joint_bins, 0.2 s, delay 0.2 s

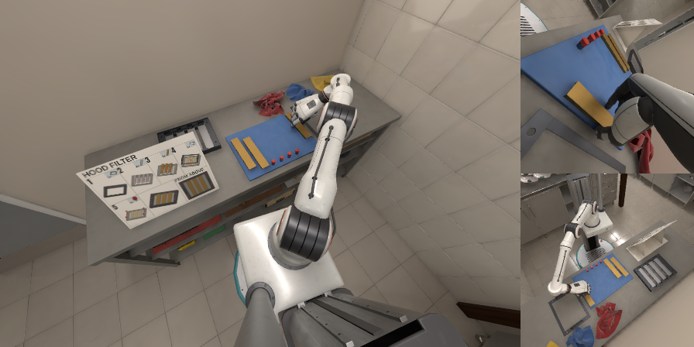R joints 39 72 40 -107 -109 61, 678 -322 882, 33 9 -94, -18 98 3, 30, tips 21 31 177, 21 102 178, 9 62 105, -14 57 94, -31 56 84. Torso joints 591. Base. Camera 6 134 1640, 47 -15 -87, -31 -95 0

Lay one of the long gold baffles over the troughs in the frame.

128 128 128 128 128 128 39 128 135 128 128 124 128 128 128 128 128 128 128 128 128 128 128 128 128 128
